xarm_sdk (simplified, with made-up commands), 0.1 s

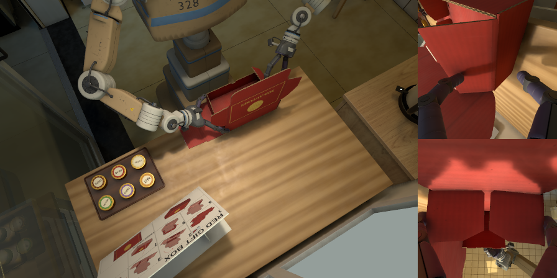R 402 -113 840, 1 85 -53, -100 2 1, 126, tips 0 -88 137, 0 85 139. L 408 127 900, 43 -64 -64, 2 71 -70, 79, tips 0 53 146, 0 -43 146. Base. Camera 801 -361 1808, -31 16 -94, 48 88 -1
right.set_servo_cartesian([401.5, -113.1, 840.1, 179.3, 58.0, -91.6])
right.set_gripper_position(850)
right.move_thumb(0.0, -88.3, 136.8)
right.move_index(0.0, 85.2, 138.8)
left.set_servo_cartesian([407.9, 127.3, 899.8, -132.4, 18.8, -162.2])
left.set_gripper_position(533)
left.move_thumb(0.0, 52.7, 146.1)
left.move_index(0.0, -43.0, 146.1)
base.move(0.0, 0.0, 0.0)

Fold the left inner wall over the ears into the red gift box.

right.set_servo_cartesian([401.2, -112.8, 838.8, 179.6, 58.1, -91.1])
right.move_thumb(0.0, -82.6, 140.0)
right.move_index(0.0, 74.1, 144.1)
left.set_servo_cartesian([413.6, 109.6, 887.2, -137.0, 21.7, -162.0])
left.set_gripper_position(476)
left.move_thumb(0.0, 47.6, 146.1)
left.move_index(0.0, -38.1, 146.6)
